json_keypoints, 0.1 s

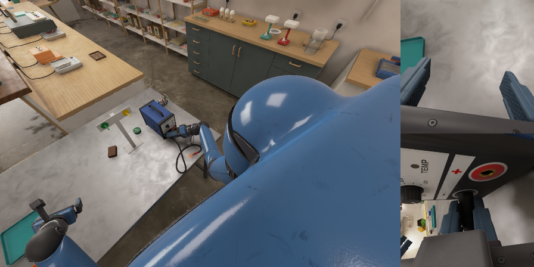R 581 -331 852, 69 64 -34, 0 -47 -88, 20. L 550 224 975, 74 2 -67, -24 -93 -29, 94. Base. Camera 81 -55 1617, 39 -44 -81, -75 -66 0
{"right": {"points": [499.2, -408.1, 893.1, 581.4, -321.7, 869.2, 581.4, -340.6, 834.3]}, "left": {"points": [460.9, 222.0, 1055.1, 536.6, 171.5, 958.4, 563.5, 277.3, 991.4]}, "base": [0.0, 0.0, 0.000]}

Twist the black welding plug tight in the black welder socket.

{"right": {"points": [498.6, -407.5, 893.7, 580.8, -325.6, 861.4, 580.9, -335.3, 843.4]}, "left": {"points": [459.9, 222.4, 1055.4, 535.7, 171.8, 958.8, 562.6, 277.6, 991.8]}, "base": [-0.1, -0.1, 0.000]}
